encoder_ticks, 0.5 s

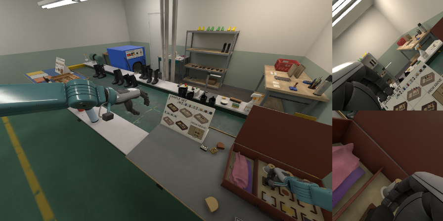R joints 26 71 -77 74 -1 -23 112, 360 -586 73, 6 -4 -100, 84 -54 7, 37, tips 15 21 124, 21 72 125, 4 74 125. L joints 109 53 -110 116 59 -25 44, 500 108 474, 31 -28 -91, -66 62 -42, 41, tips 15 -19 124, 21 -75 125, 4 -75 125. Torso joints 561. Base. Head 0 37. Camera 102 0 762, 80 0 -60, 0 -100 0
2343,2859,1172,2889,2038,1787,3324,37,15,21,124,21,72,125,4,74,125,3291,2650,799,3367,2718,1759,2554,41,15,-19,124,21,-75,125,4,-75,125,561,0,0,2048,2049,2471

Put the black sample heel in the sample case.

2361,2836,1137,2855,2003,1797,3368,22,16,37,121,21,62,123,4,69,124,3289,2649,799,3366,2716,1760,2554,42,16,-19,124,21,-75,125,4,-75,125,562,0,0,2048,2050,2471
